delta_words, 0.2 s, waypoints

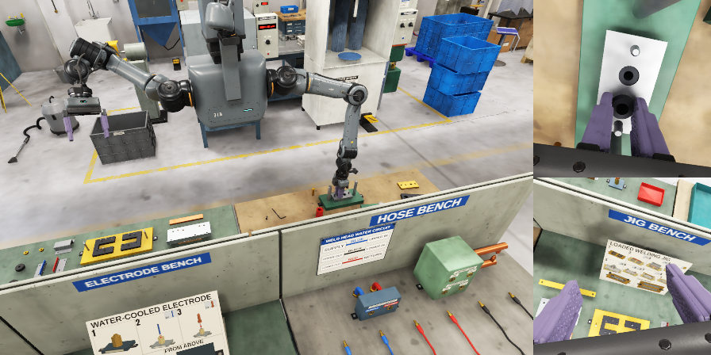R -602 508 885, 15 81 -57, -77 -26 -58, 94. L 373 1165 1302, 0 100 0, 24 0 -97, 23. Base. Camera 2072, -2 62 78, 100 3 0

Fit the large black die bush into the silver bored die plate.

R right 0 L down 1 tipaway 0 open 6 B500500501
